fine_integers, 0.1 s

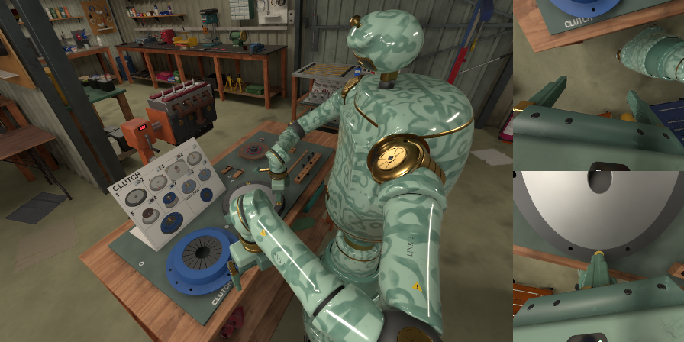R 329 -58 68, 0 0 -100, 7 -100 0, 0. L 343 351 207, 0 0 -100, -79 -62 0, 110. Base. Camera 266 664 750, 16 -79 -59, -99 -15 -7
32893,-5773,6777,-31350,-1078,-13,0,34258,35142,20690,-28216,13752,80,11000,0,0,0

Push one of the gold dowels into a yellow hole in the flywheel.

32838,-6058,5105,-31454,-1050,74,0,34399,35087,20695,-28215,13752,101,11000,6,-4,3
